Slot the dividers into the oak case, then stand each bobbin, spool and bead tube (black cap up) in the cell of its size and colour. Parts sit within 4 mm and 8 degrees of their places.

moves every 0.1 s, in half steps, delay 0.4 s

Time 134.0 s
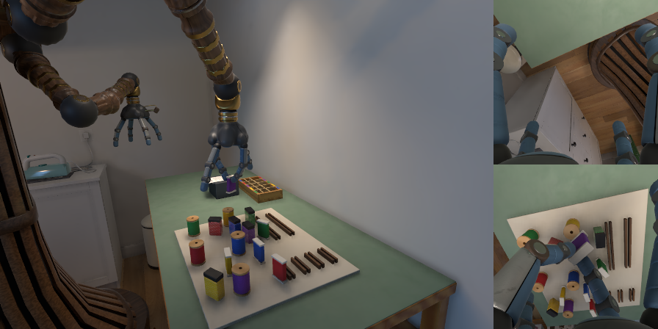C514 R485559456494600504588507453010t500486679i624500673m500516679r376500673e458428374 L363541567500600500571500429195t500610679i610500679m500390679r390500679e358501468

R524496596507466503500e537532583
R522496597507466503500
R524496596507466503500
R522500597507466503500
R525498598507466503500e521536591
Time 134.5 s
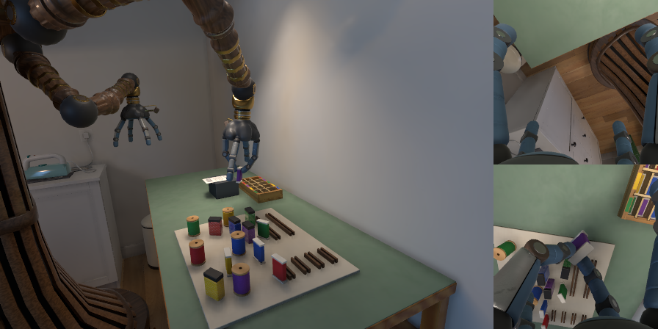C514 R491560480488599504597513482010t500486679i624500673m500516679r376500673e468434391 L362541567500600500571500429195t500610679i610500679m500390679r390500679e358501468

R524500596508466505500e518534598
R523506595508466505500
R520524590508468502500
R517540575507474500500
R507558541504486500500
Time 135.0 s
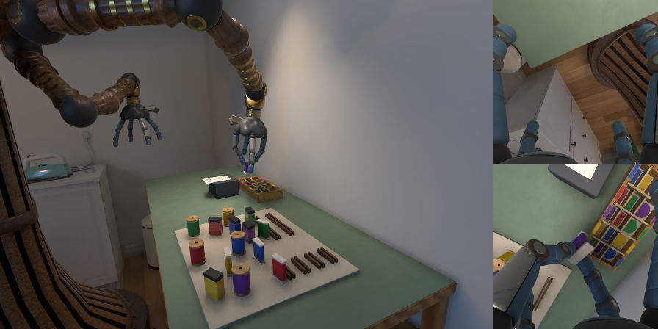C514 R499559507482598505597517516010t500486679i624500673m500516679r376500673e475444414 L363540567500600500571500429195t500610679i610500679m500390679r390500679e358501468

R501560513e494546535
R500550500502500499500e495532525
R497530499e495524515
R496514498
hold
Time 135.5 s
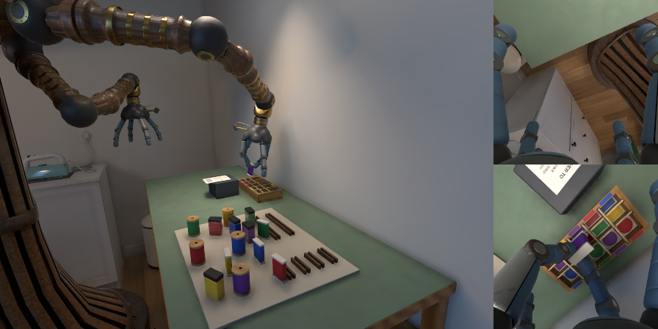C514 R503570526477597506590520538010t500486679i624500673m500516679r376500673e475458436 L363541567500600500571500429195t500610679i610500679m500390679r390500679e358501468

R497496499499500498500
R497496499
R497500499
R497504499503502501500
R497506499504502502500
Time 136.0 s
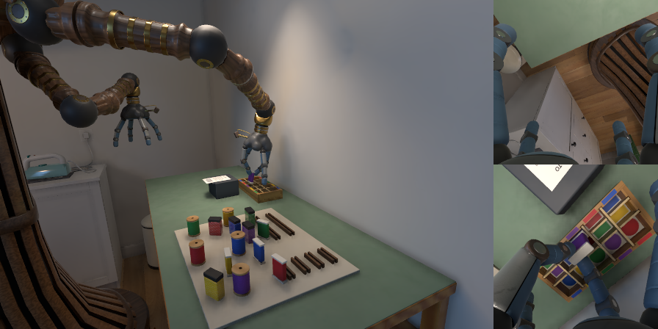C514 R503577526477597506590519538010t500486679i624500673m500516679r376500673e475462438 L362540567500600500571500429195t500610679i610500679m500390679r390500679e358501468

R498508497504500502500
R498508497504500502500
R501506497
R502504499
R502504499
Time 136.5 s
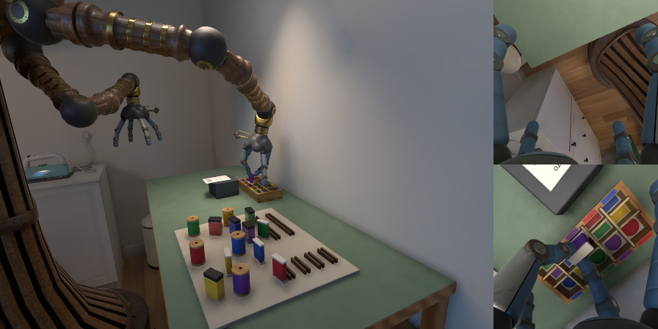C514 R503578525476597508590520538010t500486679i624500673m500516679r376500673e474464437 L363540567500600500571500429195t500610679i610500679m500390679r390500679e358501468

R499504498501500497500
R493504500500500493500
R488506500499500487500
R482510502500500478500
R479512501501500476500
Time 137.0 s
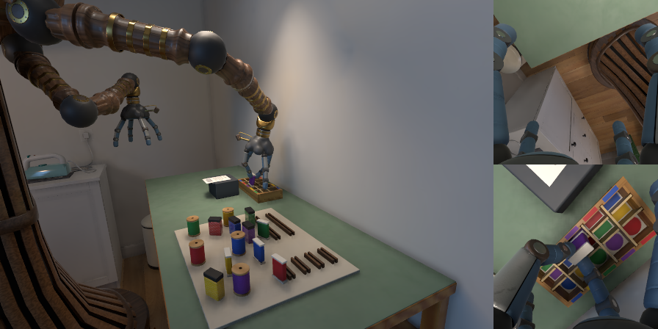C514 R504581525476597509590519538010t500486679i624500673m500516679r376500673e474466437 L363541567500600500571500429195t500610679i610500679m500390679r390500679e358501468

R483514499500500478500e503482498
R487514499500500486500e503492508
R493512500e499504506
R497508499
hold
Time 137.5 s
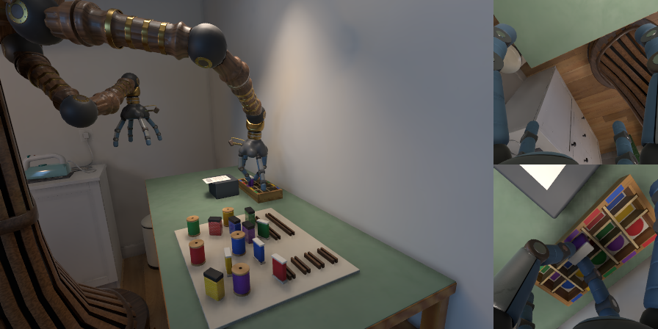C514 R501584525493599509592503538010t500486679i624500673m500516679r376500673e475461434 L362540567500600500571500429195t500610679i610500679m500390679r390500679e358501468

hold
hold
Rm500493497
Rt500502499m500497499
Rt500499500m500501500
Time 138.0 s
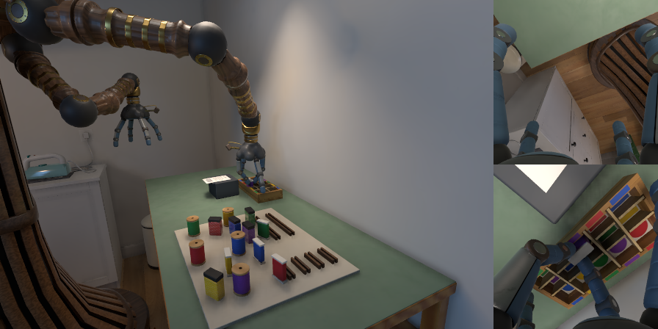C514 R501587525495599509592501538010t500486679i624500673m500516679r376500673e475462434 L363541567500600500571500429195t500610679i610500679m500390679r390500679e358501468

R497496499
Rt500498500m500502500
Rt500498500m500502500
Rt500495500i501500499m500504500r499500499
Rt500494500i511500493m500504500r488500493
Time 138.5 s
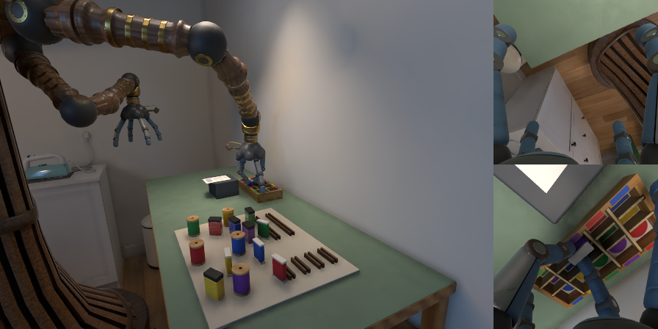C514 R501587525495599509592501538012t500485679i624500673m500517680r376500673e475462434 L362541567500600500571500429195t500610679i610500679m500390679r390500679e358501468

Ri515500490m500503499r484500490
Ri517500489r484500489
Ri511500492r489500491
Ri507500494r493500494
R498496501i504500497r495500496
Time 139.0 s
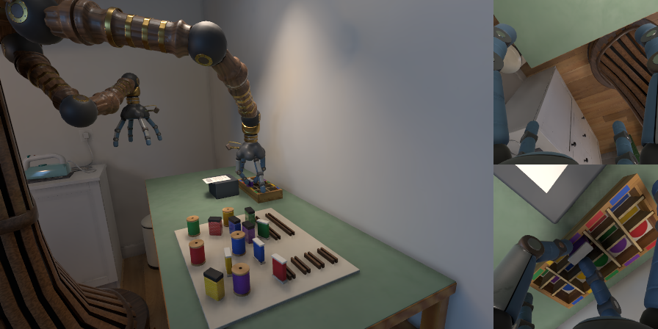C514 R501586525495599509592501538022t500479679i629500670m500521679r370500670e475461434 L362541567500600500571500429195t500610679i610500679m500390679r390500679e358501468

R498494501r497500497
R497492499
R497482499
R497468499r495500496
R497456499r495500496
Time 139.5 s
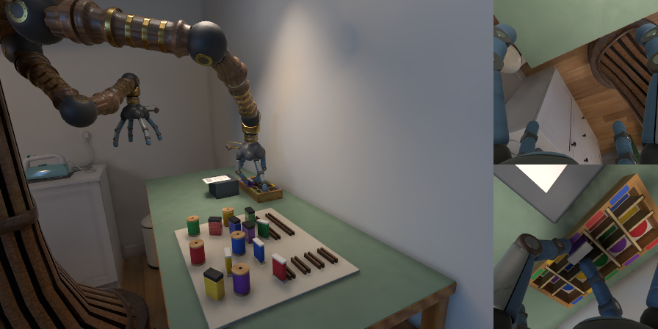C514 R501586525495599509592501538024t500478679i645500658m500522678r355500658e475461434 L363541567500600500571500429195t500610679i610500679m500390679r390500679e358501468

R494448499e505468492
R498442482e505462482
R502442458500498500500e503462460
R503456431500496500500e498470437
R505476409500496500500e493480426
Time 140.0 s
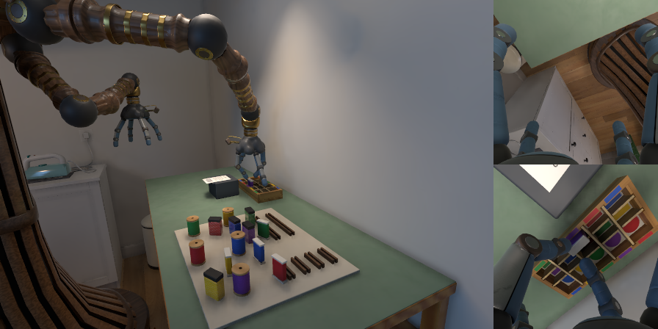C514 R501579525496599509592501538024t500478679i646500658m500522678r355500659e475458432 L363541567500600500571500429195t500610679i610500679m500390679r390500679e358501468

R506490399498496501500e489486424
R508496397498496501500e484492420
R506498399500496500500e482494424
R506498399500496500500
R508498397497494499500
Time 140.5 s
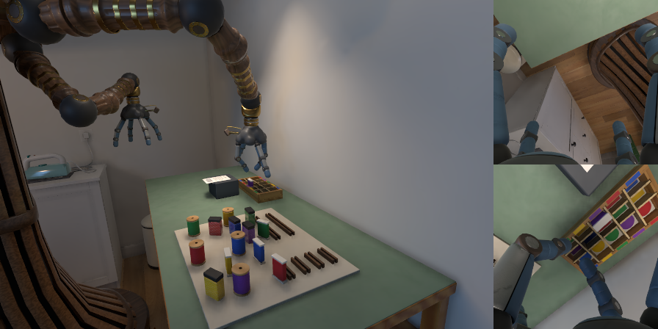C514 R502568508496600509591500540024t500478679i646500658m500522678r354500658e475447418 L362540567500600500571500429195t500610679i610500679m500390679r390500679e358501468

R505500397e476494432
R508496397498496501500e472490435 Le503500501
R508496397500496500500e468492432
R509496399499496498500e469490441
R506502399497496499500
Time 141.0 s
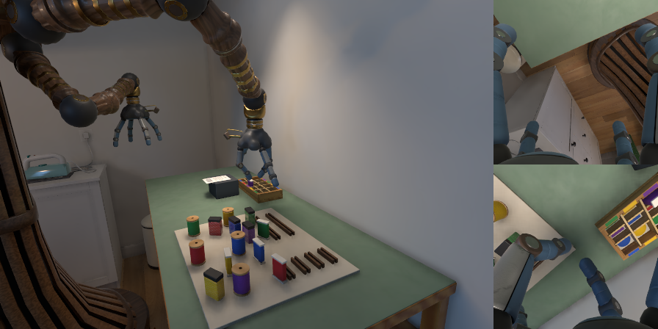C514 R505568477496600508589500545024t500478679i646500658m500522678r354500658e468443392 L362541567500600500571500429195t500610679i610500679m500390679r390500679e358502468

R508496397498496501500
R505498397500496500500e464500445
R508498397499494498500e462496448
R508498397e464502452
R506498399498496501500e463504457
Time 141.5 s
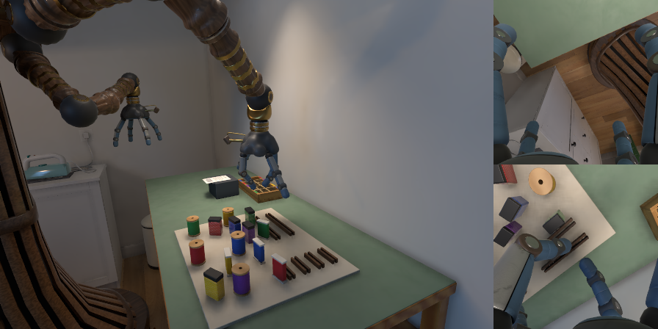C514 R508568451496600507588500548024t500478679i646500658m500522678r354500658e461440377 L362540567500600500571500429195t500610679i610500679m500390679r390500679e358501468

R506496399499496498500e464500459
R508498397499496498500e467502464
R506498399497496499500
R506498399497496499500
R506498399500496500500
